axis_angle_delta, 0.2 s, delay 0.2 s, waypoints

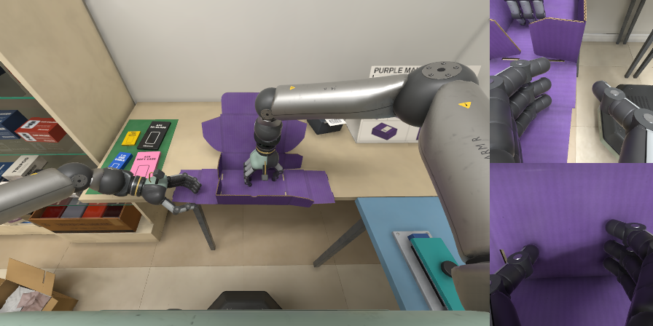R 539 -61 18, -1 1 -100, -2 100 1, 70, tips 0 -45 145, 23 43 146, 0 43 146, -23 43 146. L 449 167 43, 4 -90 -44, -100 -1 -8, 44, tips 0 32 145, 23 -30 146, 0 -30 147, -23 -30 147. Base. Head 0 50. Camera 129 1 592, 64 0 -77, 0 -100 0

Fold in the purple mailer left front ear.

right position: -0.4 0.0 -1.1; rotation: -0.51 0.75 0.43 1.2; gripper: 5.6; thumb: 0.0 0.4 0.0; index: 0.0 0.0 0.0; middle: 0.0 -0.1 -0.1; ring: 0.0 0.5 0.1
left position: 3.0 1.0 1.0; rotation: 0.28 -0.77 -0.57 29.2; gripper: 4.4; thumb: 0.0 0.0 0.0; index: 0.0 0.0 0.0; middle: 0.0 0.0 0.0; ring: 0.0 0.0 0.0
base: 0.0 0.1 0.0
